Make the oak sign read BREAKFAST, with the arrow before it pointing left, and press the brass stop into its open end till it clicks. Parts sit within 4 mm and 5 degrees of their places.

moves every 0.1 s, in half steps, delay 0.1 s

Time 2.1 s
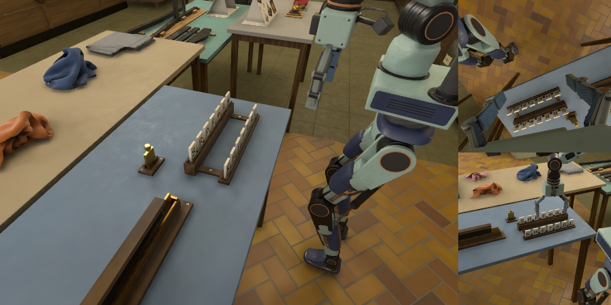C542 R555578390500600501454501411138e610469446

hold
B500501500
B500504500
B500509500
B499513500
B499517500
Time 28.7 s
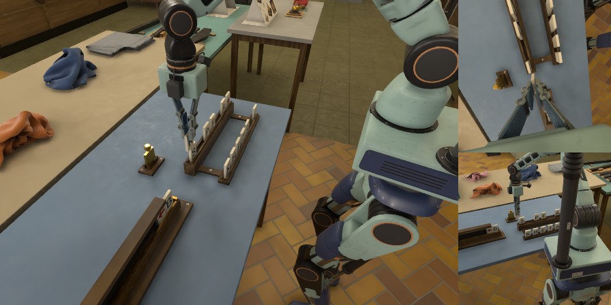C542 R475611390501600501595500469007e545493413

R479542402
R482538420
R487530439
R492516468
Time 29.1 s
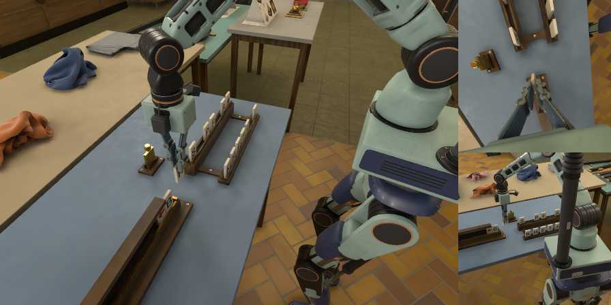C542 R471619371501600501595499469007e536501403

R497504490498500501500
hold
R501500502
R500500500
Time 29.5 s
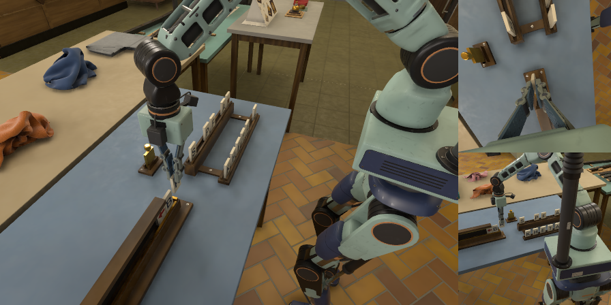C542 R470622365500600501595500469007e534503401

R497502492
R495504484
R492506473
R489504470
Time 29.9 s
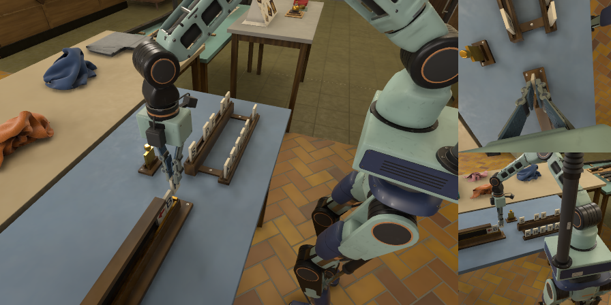C542 R469622364500600500595500469007e534504400

R490504467
R491504469498500501500
R490504475
R492504481
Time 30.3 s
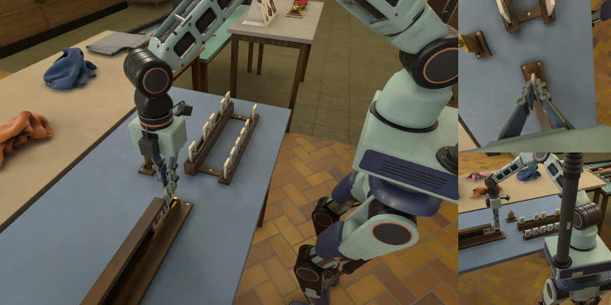C542 R467623357500600500595500469007e531507396

R494510489
R498514494
R499516498
R500514500
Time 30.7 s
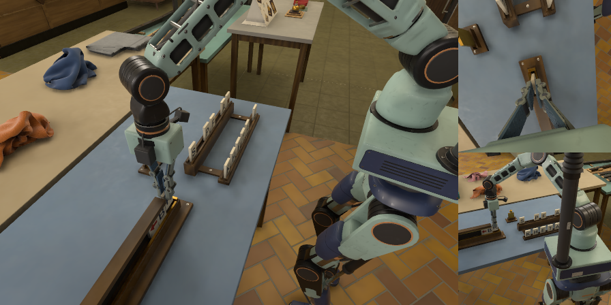C542 R466625354500600500595500469007e530509394

R500514503
R501512502
R500508500
hold
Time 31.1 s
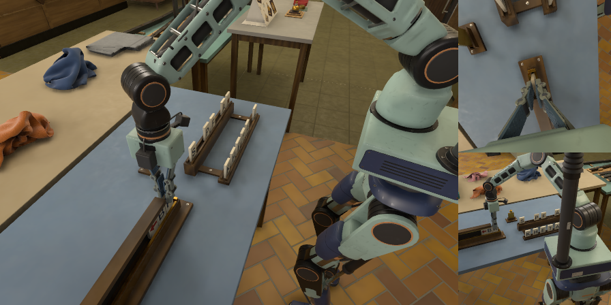C542 R466628354500600500595500469007e529510394

hold
R500500500500500500519
hold
hold
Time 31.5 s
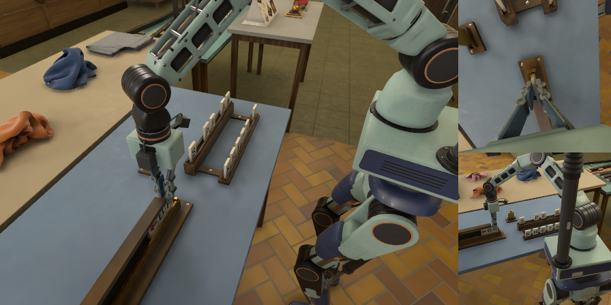C542 R466629354500600500595500469007e529510394

hold
hold
hold
R501496502
R506476511
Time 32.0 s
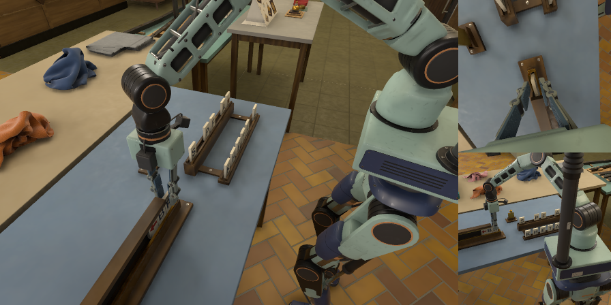C542 R466629354500600500595500469026e529510394

R514458524
R532464551
R551482574
R561498587
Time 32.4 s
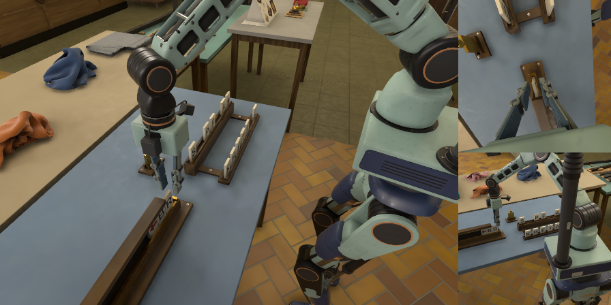C542 R469622360499600500595501469026e533504398

R562506588
R562510588502500499500
R559510588
R559510588e540478547
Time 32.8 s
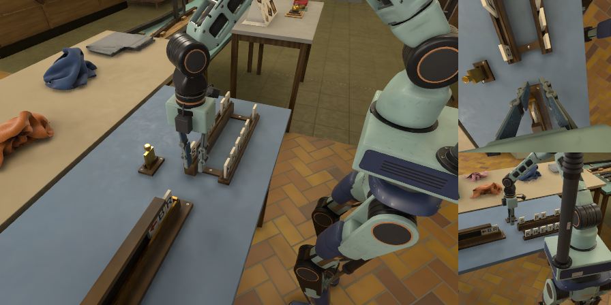C542 R483623379499600500595501469026e543494408

R561512590e541482549
R561512587
R561510587
R562510588
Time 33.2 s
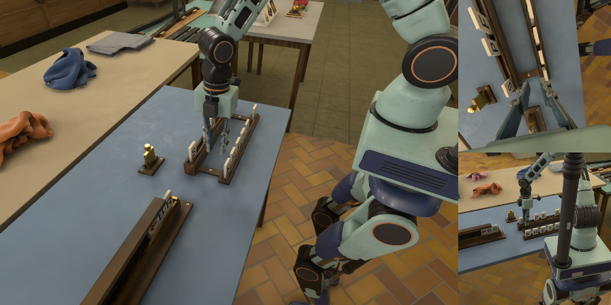C542 R496625398499600500595501469026e552489418

R558510587
R549508571
R535506551
R520502528
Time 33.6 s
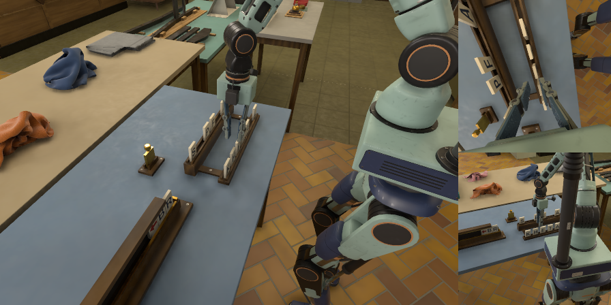C542 R508627415499600500595501469026e561486426

hold
R500500500502500499500
hold
R500502500
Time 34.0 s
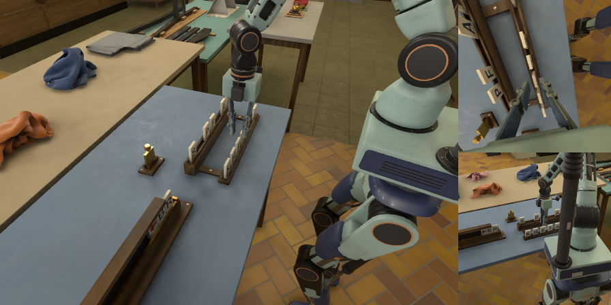C542 R511627419500600500595500469026e563486428

R499514498
R500526497500500500497
R499534498
R500534497500500500492
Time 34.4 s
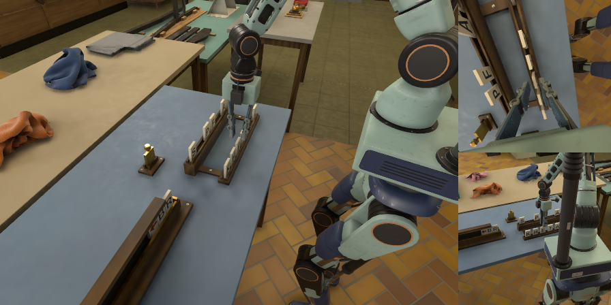C542 R511630419500600500595500469026e561488428

R500528500
R500520500500500500482
R500510500
R500504500
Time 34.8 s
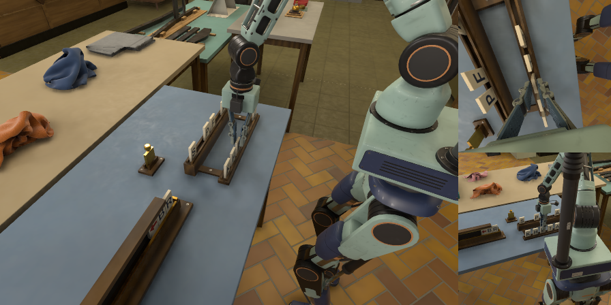C542 R511636418500600500595500469016e556491428

hold
R500502500
hold
hold
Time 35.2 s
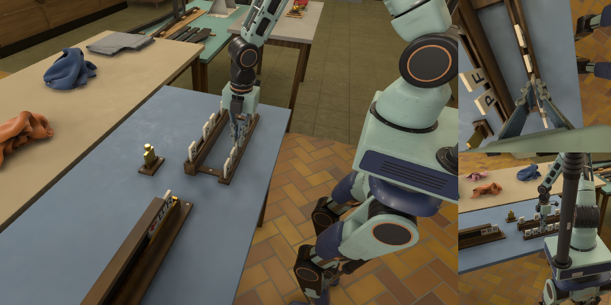C542 R511637418500600500595500469007e556491428

R500480500
R500458500
R502444499
R499440496
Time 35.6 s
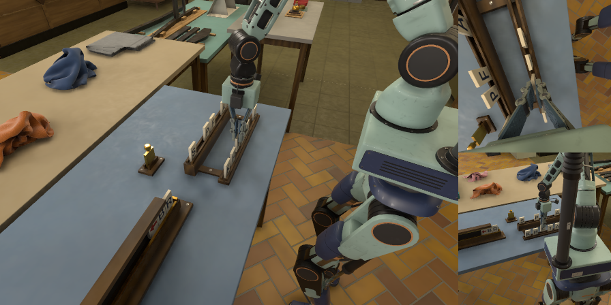C542 R511631418500600500595500469007e559489428

R485442481
R469448461
R453468438
R443486425
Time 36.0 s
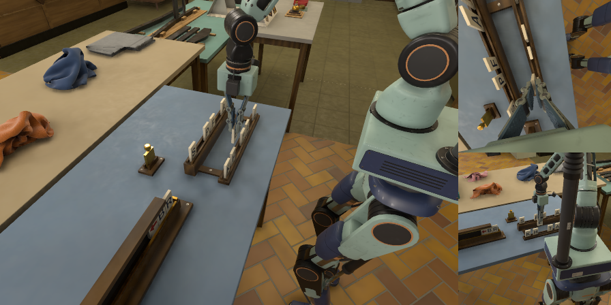C542 R506619413500600500595500469007e565483424

R438500419
R437504420
R437506420
R438508419e446534471
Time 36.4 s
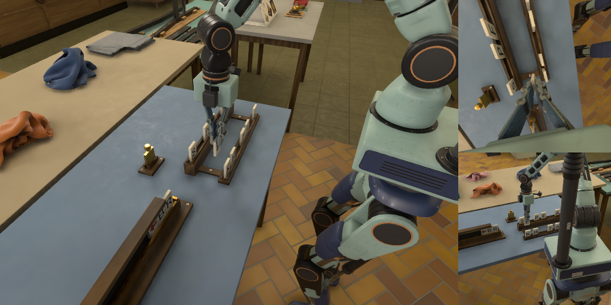C542 R493619395501600501595499469007e554487417

R440510420
R440508420
R438508419
R441508422
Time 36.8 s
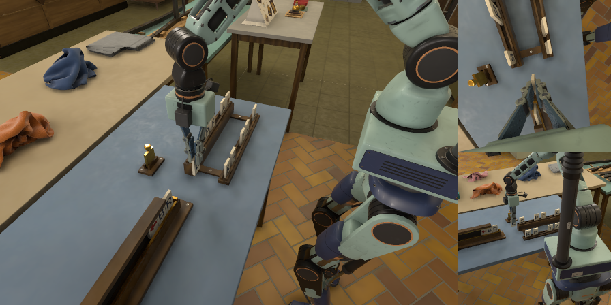C542 R480621378501600501595499469007e543495410

R450508437
R464504454
R481502476
hold
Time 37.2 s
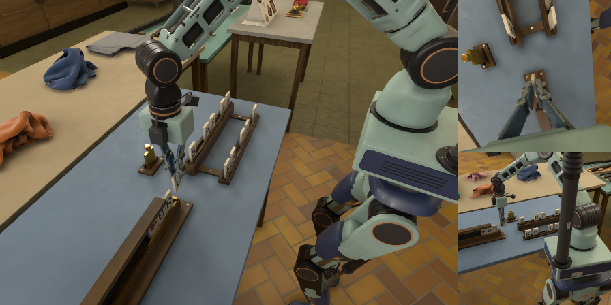C542 R470622366501600501595500469007e534503401

hold
hold
R498502491
R494504482
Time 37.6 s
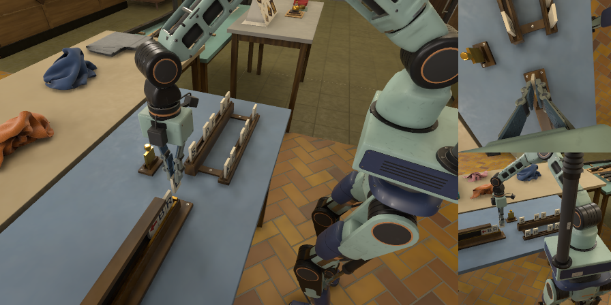C542 R470623365500600501595500469007e534503401

R492504473
R489504470
R488504466498500501500
R489504470
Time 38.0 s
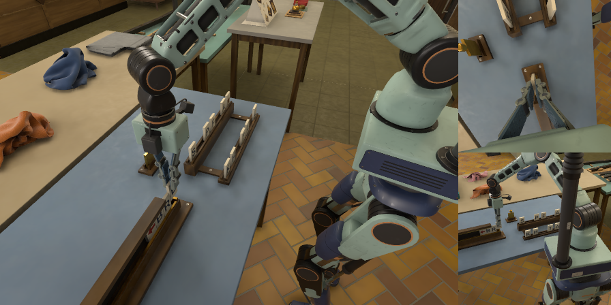C542 R468624360500600501595500469007e532505397

R490502475
R492504481
R496510488
R499514496
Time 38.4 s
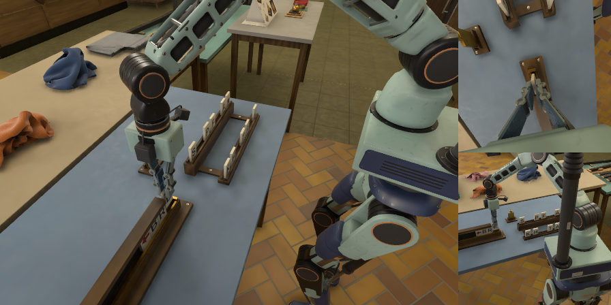C542 R466624354500600500595500469007e530508394

R497516500
R498516501
R500516500
R500512500
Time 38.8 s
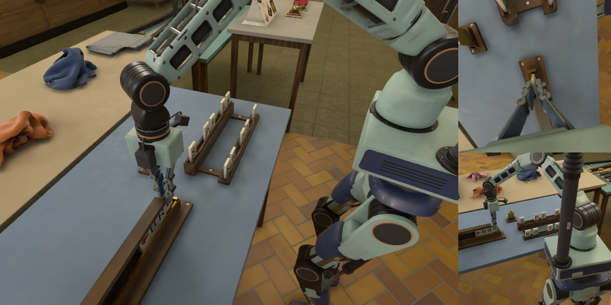C542 R466628354500600500595500469007e529510393

R500506500
hold
hold
R500502500500500500519
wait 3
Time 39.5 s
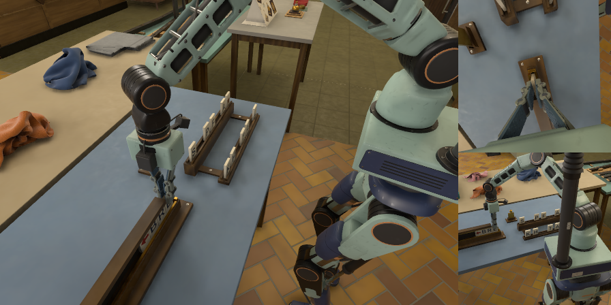C542 R466629354500600500595500469007e529511393

hold
hold
hold
hold
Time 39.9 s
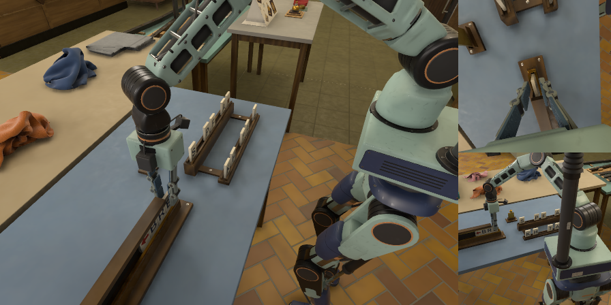C542 R466629354500600500595500469026e529511393

R502486506
R505462516
R513454543
R521464575
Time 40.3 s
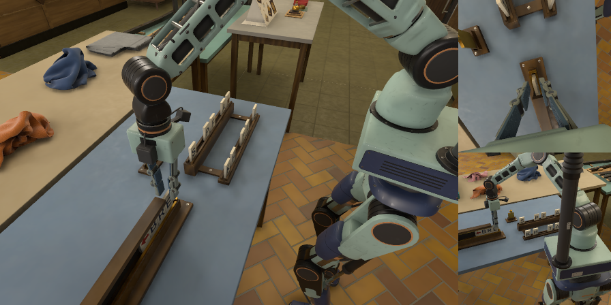C542 R466626356500600500595500469026e530508395

R527480599
R529492604e534474565
R530498606e532480564
R529498604e533482558
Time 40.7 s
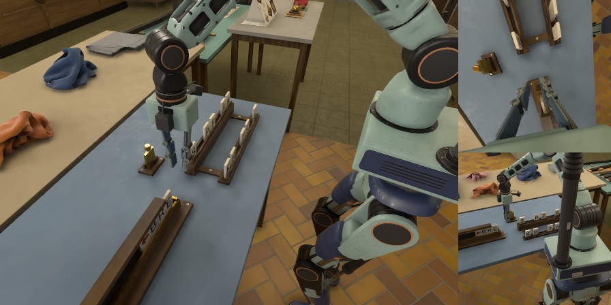C542 R472620378499600500595501469026e538500406

R529498604502500499500e532484554
R530500606
R529498604
R528498603
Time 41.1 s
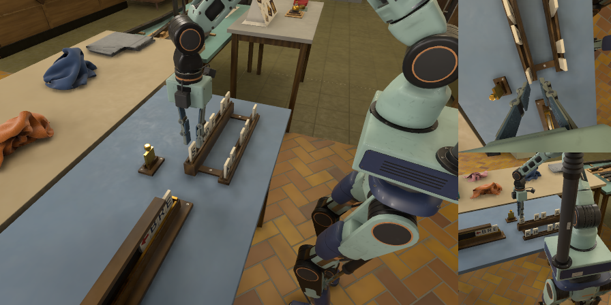C542 R479620400499600500595500469026e545496419

R529498604
R529498604
R529498604
R529500604
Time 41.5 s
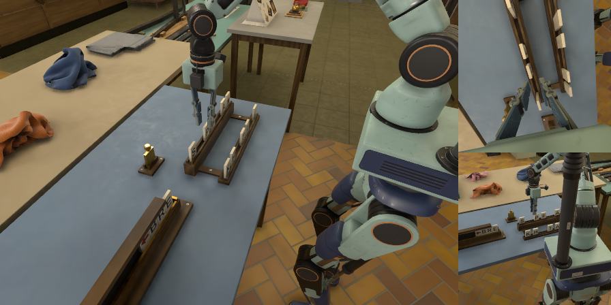C542 R485619423500600500595500469026e554494429

R529500604
R530498606
R529496604
R528498603
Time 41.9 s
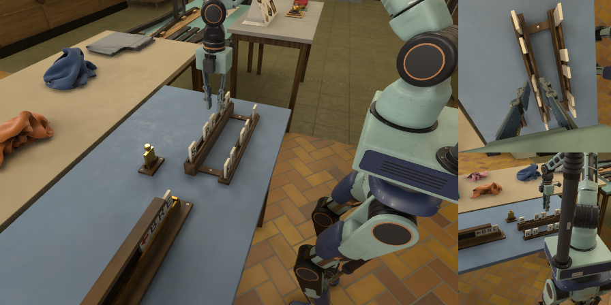C542 R492619446500600500595500469026e561495438

R525500593
R522500577
R513498548
R506500521
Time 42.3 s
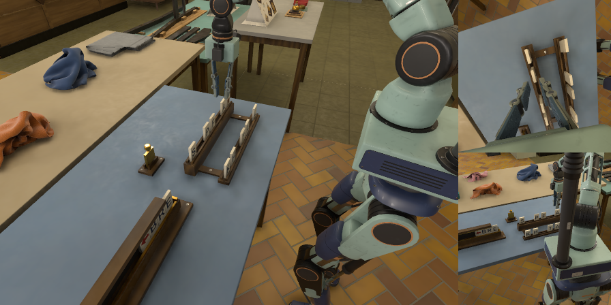C542 R497619464500600499595500469026e567498446

R500500503
hold
hold
R501514502
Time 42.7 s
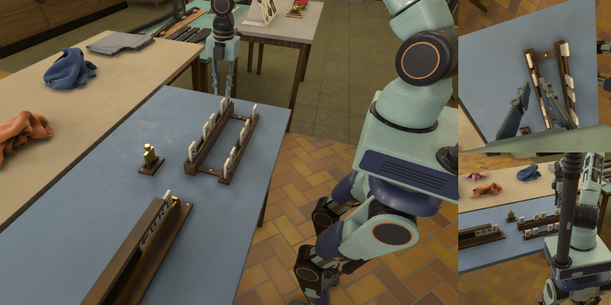C542 R497619465500600500595500469026e568498447

R501528502502500499497e495516509
R502536499
R500536500500500500493
R500530500
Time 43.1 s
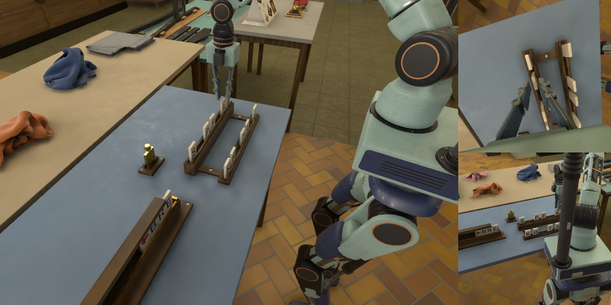C542 R498625466501600500595500469021e566501448

R500520500501500502482
R500512500
R500506500500500500500
hold
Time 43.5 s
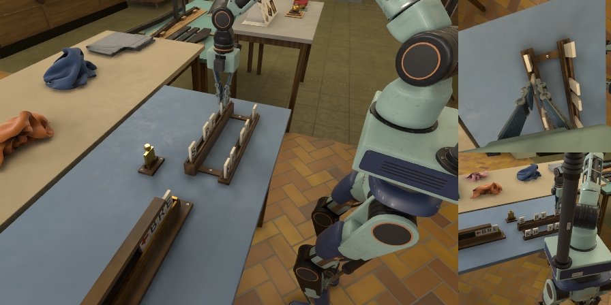C542 R498628466500600501595500469007e565503449

hold
R500480500
R499456493
R492438468
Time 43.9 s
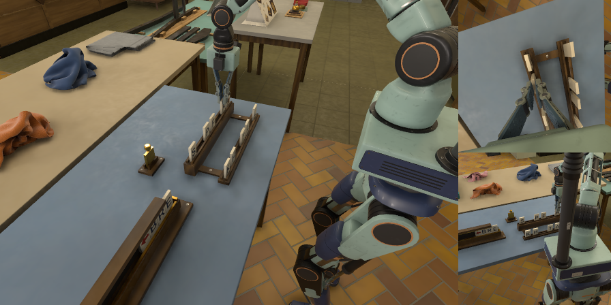C542 R497626466500600501595500469007e565502449

R484436441
R478446421
R475460407
R473476401
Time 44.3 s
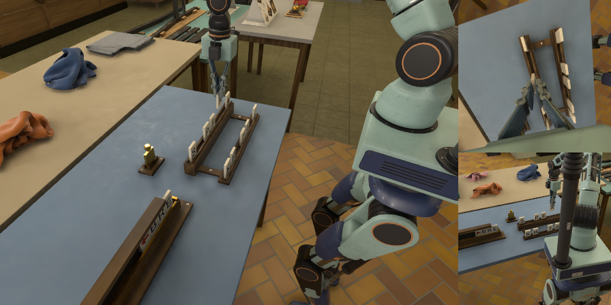C542 R494613452500600501595500469007e566494442

R472490400
R472498397
R472500397
R472500397
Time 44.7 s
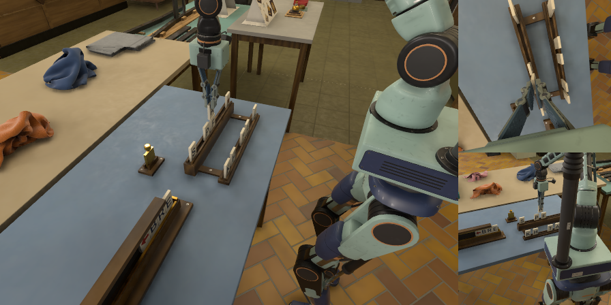C542 R488611430500600501595500469007e561490432

R472500397
R471500398e468506466
R472502400
R471502398498500501500
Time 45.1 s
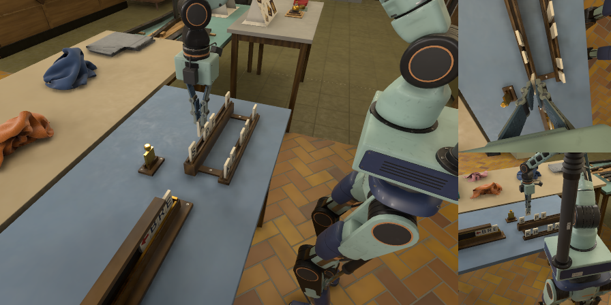C542 R481611408500600501595500469007e554491423

R472506397
R473516399
R473526401
R473534404498500501500
